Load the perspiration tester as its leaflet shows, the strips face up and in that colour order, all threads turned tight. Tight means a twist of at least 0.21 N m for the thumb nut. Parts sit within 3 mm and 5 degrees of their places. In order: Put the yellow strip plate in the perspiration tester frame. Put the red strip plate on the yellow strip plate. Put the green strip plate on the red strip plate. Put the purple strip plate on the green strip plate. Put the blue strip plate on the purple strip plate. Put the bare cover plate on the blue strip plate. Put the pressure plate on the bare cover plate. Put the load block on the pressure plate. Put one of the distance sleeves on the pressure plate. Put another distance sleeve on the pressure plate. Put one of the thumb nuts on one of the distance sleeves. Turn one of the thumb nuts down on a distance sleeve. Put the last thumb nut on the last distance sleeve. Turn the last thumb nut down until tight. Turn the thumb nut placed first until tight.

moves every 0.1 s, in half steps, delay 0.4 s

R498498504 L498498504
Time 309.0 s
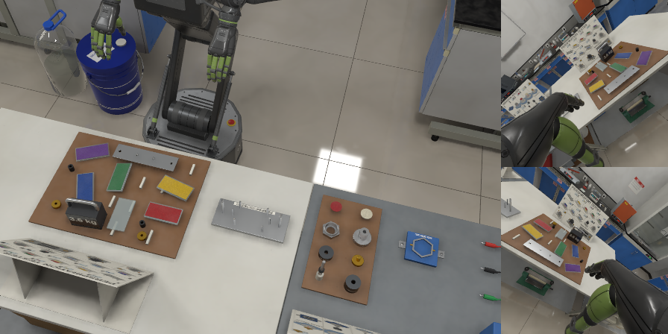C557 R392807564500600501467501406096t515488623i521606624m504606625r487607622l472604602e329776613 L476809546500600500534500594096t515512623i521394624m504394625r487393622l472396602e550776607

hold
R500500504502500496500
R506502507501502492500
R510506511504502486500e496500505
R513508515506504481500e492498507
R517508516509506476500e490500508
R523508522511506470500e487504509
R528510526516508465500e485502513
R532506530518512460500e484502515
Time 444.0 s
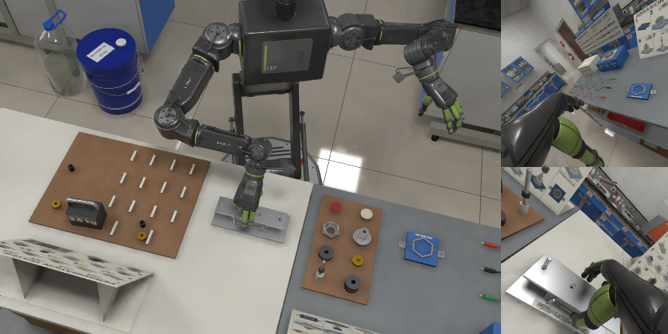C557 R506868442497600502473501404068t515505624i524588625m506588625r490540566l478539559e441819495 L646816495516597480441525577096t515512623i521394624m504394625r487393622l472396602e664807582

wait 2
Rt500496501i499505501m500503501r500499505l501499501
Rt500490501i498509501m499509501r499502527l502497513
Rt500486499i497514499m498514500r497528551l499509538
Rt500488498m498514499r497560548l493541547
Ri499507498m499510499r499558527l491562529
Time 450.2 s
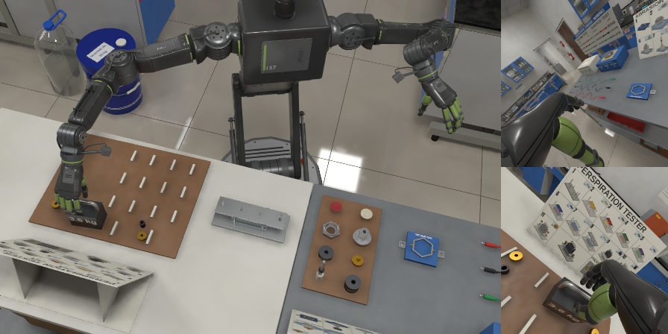C557 R376854441500600501484501401035t515522624i521571625m504573626r488573622l473575609e401804537 L645816495516597480441526577096t515512623i521394624m504394625r487393622l472396602e664807582

Rt500505500i500496500m500494499r500495500l500496500
hold
Ri500496500m500495500r500495500l500496500
Rt500504500i500496500m500496500r500494500l500495500
Ri500496500m500496500r500495500l500495500
Rt500503500i500496500m500495500r500494500l500495500
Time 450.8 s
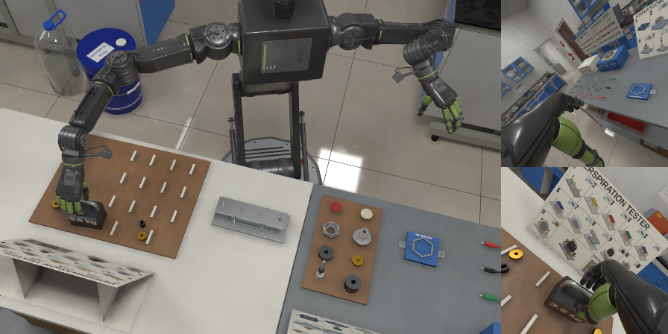C557 R376856441500600501484501401033t515523624i521571625m504571626r488572622l473574609e401805537 L645816495516597480441526577096t515512623i521394624m504394625r487393622l472396602e664807582

Rt500504500i500495500m500495500r500494500l500495500
Ri500495500m500495500r500494500l500494500
Rt500504500i500495500m500495500r500494500l500494500
Rt500504500i500495500m500495500r500494500l500494500
Rt500504500i500495500m500495500r500494500l500494500
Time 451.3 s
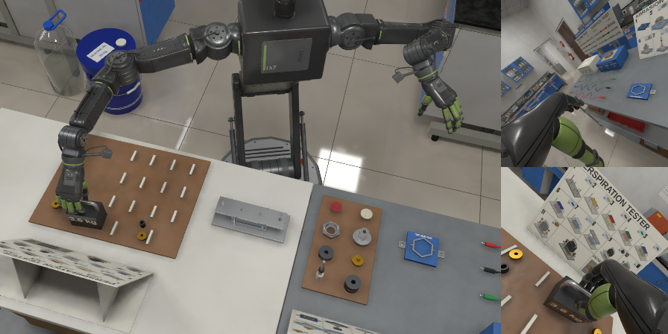C557 R376856441500600501484501401019t515529624i521564625m504563625r488563622l472566609e401805537 L645816495516597480441526577096t515512623i521394624m504394625r487393622l472396602e664807582

Rt500504500i500495500m500495500l500494500
Rt500504500i500495500m500495500l501499499
Rt500504500i500495500l501500499
Rt500505500i500497500
Rt500506498i500496498m500498499r500496500
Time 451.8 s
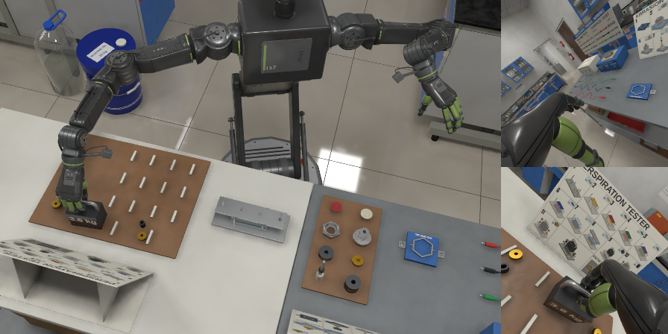C557 R376856441500600501484501401006t515535624i521556625m504555625r488553622l472557610e401805537 L645816495516597480441526577096t515512623i521394624m504394625r487393622l472396602e664807582

Rt502521491i499486494m501495497l500499500
Rt505534482i498478489m501491495l500498499
Rt506537478i497476487m501491495
R502492505t505537479i497477488m500492496l501498499
R501488503t505535480r501493496
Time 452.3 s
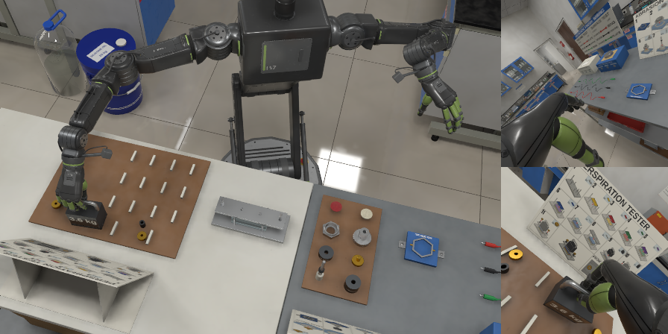C557 R376856441500600501484501401000t515539625i521553627m504550625r488550622l472557609e401805536 L645816495516597480441525577096t515512623i521394624m504394625r487393622l472396602e664807582

R502480501
R502474501i498476487
R502464501r502495497
R502454501t506536479i498477488l501498500
R502444501
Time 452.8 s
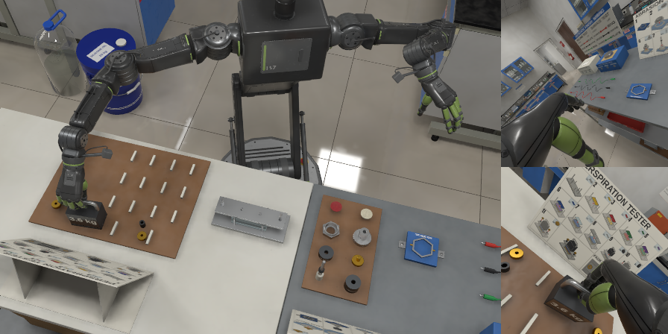C557 R376856441500600501484501401000t515543623i521551625m503544622r487548622l472557609e401805537 L645816495516597480442526577096t515512623i521394624m504394625r487393622l472396602e664807582

R505434502
R509430504
R509410504
R507420503
R506436501
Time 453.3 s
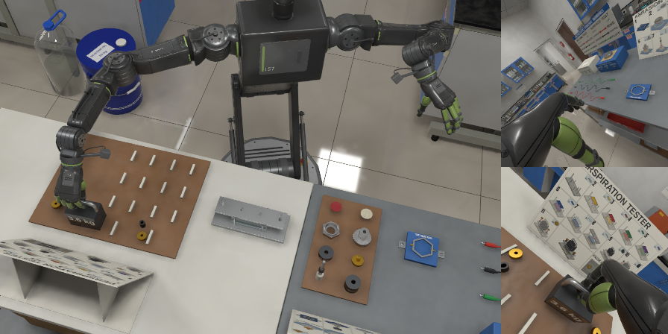C557 R375855441501600502484503401000t516543623i521551626m503545623r487548622l472556609e401804537 L644815494516597480442526577096t515512623i521394624m504394625r487393622l472396602e664808581

R505462502
hold
hold
hold
R507464503
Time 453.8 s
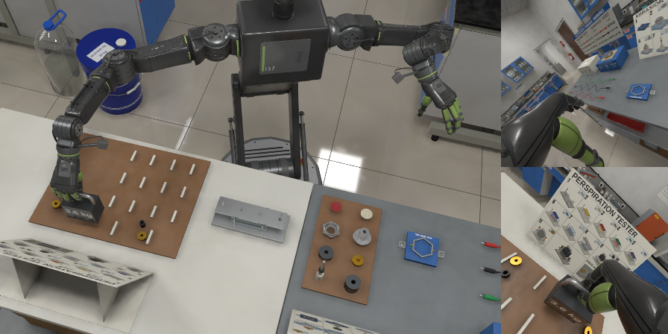C557 R376844441501600502484502401000t516543623i521552626m503545623r487548622l472556609e401803537 L645816494516597480441525577096t515512623i521394624m504394625r487393622l472396602e664809581

hold
hold
hold
R514462502
R530456502
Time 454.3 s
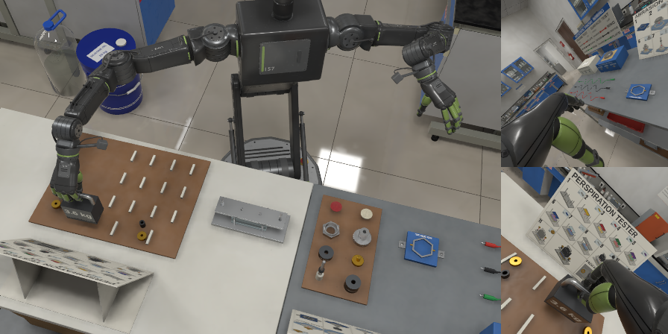C557 R376844441501600502484502401000t516543623i521552626m503545623r487548622l472556609e401803537 L645815494516597480441525577096t515512623i521394624m504394625r487393622l472396602e664809581

R556452503
R575452503
R586454504
R587454502
R582452502
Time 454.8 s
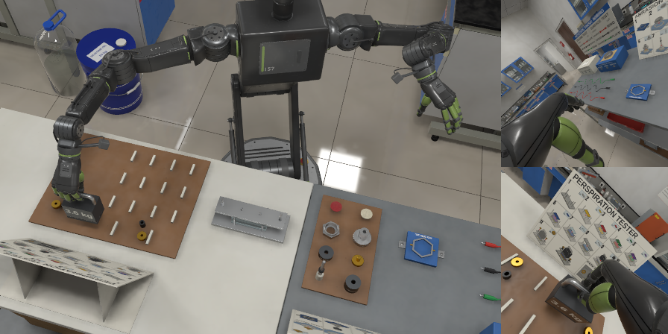C557 R378844441501600502484502401000t516543623i521552626m503545623r487548622l472556609e401802538 L644815494516597480442525577096t515512623i521394624m504394625r487393622l472396602e664809581

R581452501497502501500
R581452501
R584452503
R584450503
R585450501
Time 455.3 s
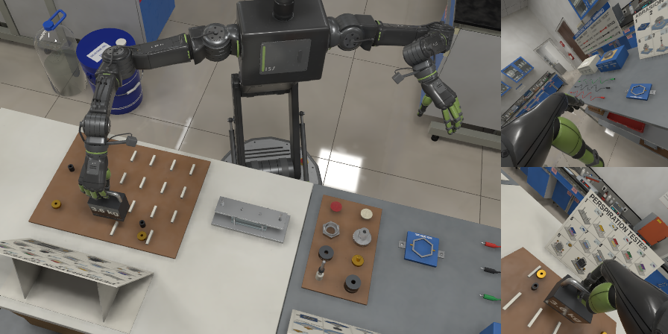C557 R399840441501600502484502401000t516543623i521552626m503545623r487548622l472556609e400802541 L645816494516597480441525577096t515512623i521394624m504394625r487393622l472396602e664809581

R585450501497502503500e509498471
R582450502e510496469
R582452502e512496464
R582452502e516498461
R584452503e520498456
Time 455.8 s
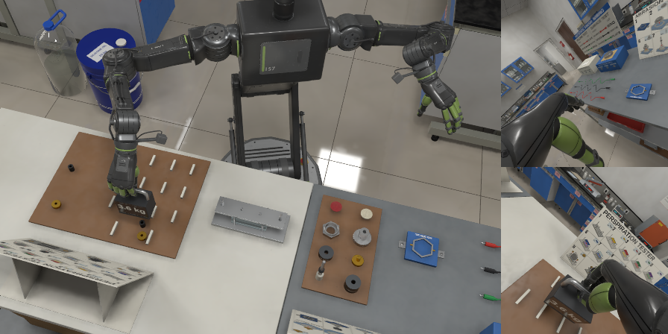C557 R422837442501600502483502401000t516543623i521552626m503545623r487548622l473556609e401802537 L645816494516597480441525577096t515512623i521394624m504394625r487393622l472396602e664808581

R585450501e522498453
R583452500497502501500e525496450
R582452502e528494449
R582452502e530492448
R584452503e536492446
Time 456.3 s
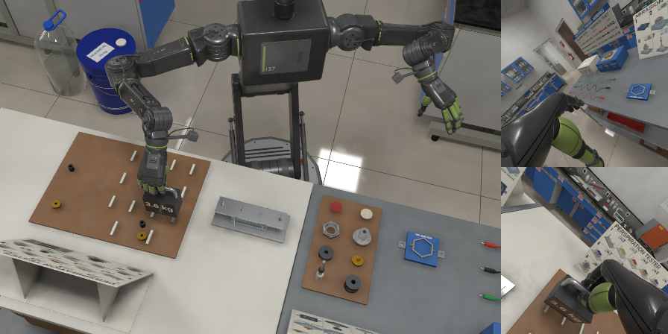C557 R441834442500600502482502402000t516543623i521552626m503545623r487548622l473556609e404802529 L645815494516597480442525577096t515512623i521394624m504394625r487393622l472396602e664808581

R584452503e540490446
R584452503e543490445
R582452502e546488446
R582454502499502502500e553476445
R582454502
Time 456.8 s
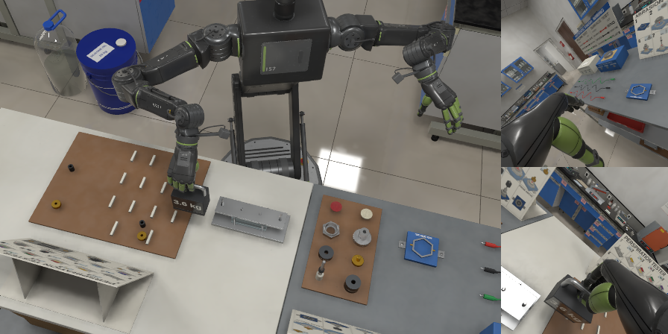C557 R463830442500600501482502402000t516543623i521552626m503545623r487548622l473556609e412802517 L645816494516597480442525577096t515512623i521394624m504394625r487393622l472396602e664808581

R584452503
R582454504
R580458503
R571474504
R560490503497502501500
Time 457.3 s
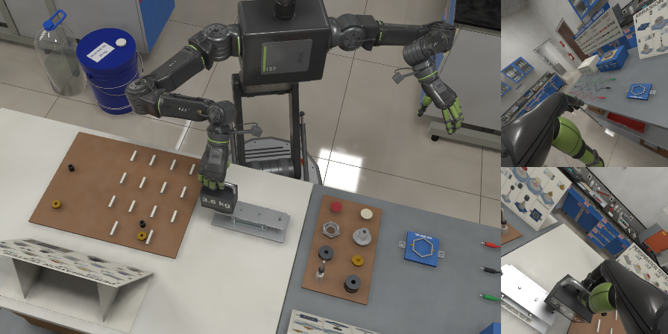C557 R485827442500600502481502402000t516543623i521552626m503545623r487548622l473556609e425799503 L645816494516597480441525577096t515512623i521394624m504394625r487393622l472396602e664808581

R540508503e529510485 Le501494503
R521516503e512514492
R505508502e503510499
R499494502e498502499
R497478503e497494501
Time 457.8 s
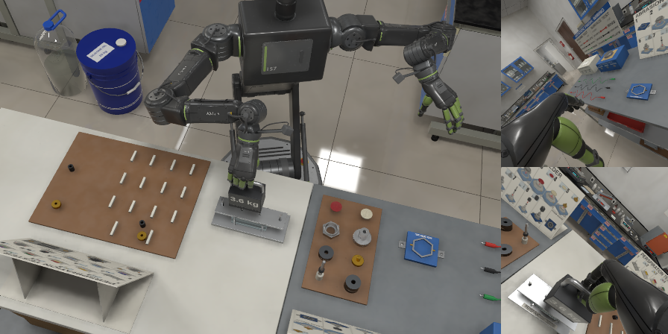C557 R504827443500600502480502402000t516543623i521552626m503545623r487548622l473556609e439799493 L646816494516597480441525577096t515512623i521394624m504394625r487393622l472396602e664808581

Re500492500
Re501486498
hold
hold
hold
